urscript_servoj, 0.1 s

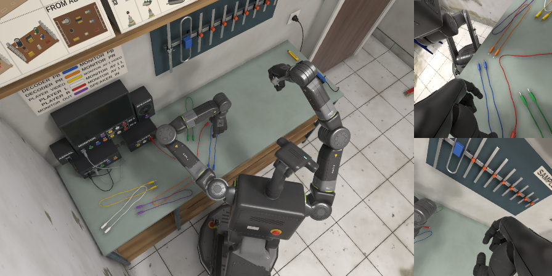R joints 149 -1 -71 45 -83 99 -154, 501 58 527, 0 0 -100, 87 50 0, 8, tips 18 31 106, 18 64 108, 7 43 74, -10 40 66, -22 39 60. L joints 119 56 -92 108 -69 105 78, 449 289 153, 37 24 -90, 84 32 43, 47, tips 15 -4 124, 15 -89 124, 7 -44 74, -10 -40 66, -21 -39 60. Torso joints 135. Base. Camera -344 288 1604, 45 1 -89, 15 -99 6
servoj([2.6061, -0.0110, -1.2401, 0.7878, -1.4403, 1.7227, -2.6964]) # right
rq_move(234) # right
set_thumb([0.018, 0.031, 0.106]) # right
set_index([0.018, 0.064, 0.108]) # right
set_middle([0.007, 0.043, 0.074]) # right
set_ring([-0.010, 0.040, 0.066]) # right
set_little([-0.022, 0.039, 0.060]) # right
servoj([2.0748, 0.9827, -1.6020, 1.8804, -1.2006, 1.8323, 1.3588]) # left
rq_move(129) # left
set_thumb([0.015, -0.004, 0.124]) # left
set_index([0.015, -0.089, 0.124]) # left
set_middle([0.007, -0.044, 0.074]) # left
set_ring([-0.010, -0.040, 0.066]) # left
set_little([-0.021, -0.039, 0.060]) # left
set_torso([0.135])
set_base([0.000, 0.000, 0.0000])

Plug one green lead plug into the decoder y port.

servoj([2.6097, -0.0124, -1.2390, 0.7844, -1.4397, 1.7248, -2.6979]) # right
rq_move(233) # right
set_little([-0.021, 0.039, 0.060]) # right
servoj([1.9575, 1.0318, -1.5029, 1.7504, -1.0857, 1.8063, 1.6893]) # left
rq_move(130) # left
set_thumb([0.015, -0.004, 0.123]) # left
set_middle([0.007, -0.044, 0.073]) # left
set_base([0.000, 0.000, -0.0006])
